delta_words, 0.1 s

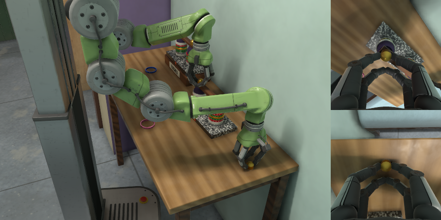R 272 801 824, 0 100 0, -92 0 -38, 18, tips 18 -16 147, 18 18 147, -18 5 142, -18 -6 143. L 125 671 1139, 0 100 -1, 90 0 -43, 18, tips 18 17 147, 18 -17 147, -18 -6 143, -18 5 143. Base. Camera 1617, -1 58 82, 100 2 0

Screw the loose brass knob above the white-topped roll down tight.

R right 0 close 15t500518492i500474488m500488494r500513494 L left 7 away 6 cw 29 close 15t500482492i500524489m500512494r500489494 B500500500
